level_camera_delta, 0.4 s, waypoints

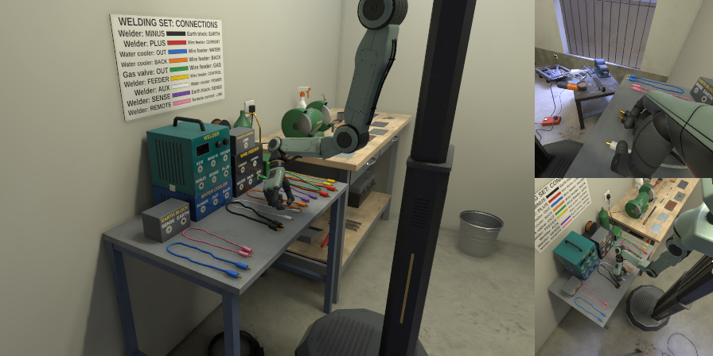R 75 628 1279, 36 90 -25, -56 0 -83, 15, tips 22 33 129, 23 80 130, 8 52 90, -13 49 79. Base. Camera 1480, 0 37 93, 100 0 0

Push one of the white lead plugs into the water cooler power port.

R501511500500500500501t500500500i500500500m500500500r500500500 B500500500
